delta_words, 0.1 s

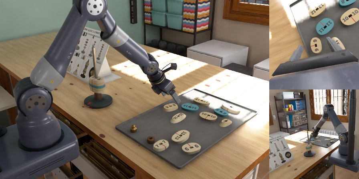R 146 583 1142, 46 83 30, 55 0 -84, 86. Base. Camera 647, -1 43 90, 100 3 0

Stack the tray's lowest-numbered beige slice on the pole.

R right 1 tipnear 2 cw 7 tipleft 3 B500500500
